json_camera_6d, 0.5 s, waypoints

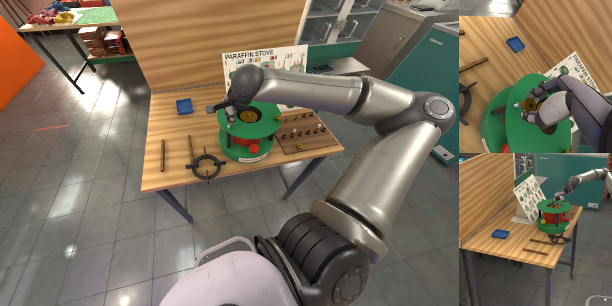R 2 -118 514, 0 57 82, -24 -80 56, 18, tips 13 19 104, 20 50 105, 5 51 105, -8 36 47. Base. Head -22 55. Camera 561, 0 -57 -82
{"arm": {"position": [0.002, -0.118, 0.514], "rotation": [-0.970, 0.202, -0.138, -0.244, -0.795, 0.555], "gripper": 0.018, "thumb": [0.013, 0.019, 0.104], "index": [0.020, 0.050, 0.105], "middle": [0.005, 0.051, 0.105], "ring": [-0.008, 0.036, 0.047]}, "base": [0.000, 0.000, 0.000], "head": [-0.386, 0.961]}

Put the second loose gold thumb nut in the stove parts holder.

{"arm": {"position": [0.192, -0.134, 0.520], "rotation": [-0.894, 0.370, -0.254, -0.448, -0.733, 0.511], "gripper": 0.004, "thumb": [0.014, 0.036, 0.100], "index": [0.018, 0.039, 0.102], "middle": [0.005, 0.042, 0.101], "ring": [-0.008, 0.035, 0.048]}, "base": [0.000, 0.000, 0.000], "head": [-0.384, 0.961]}
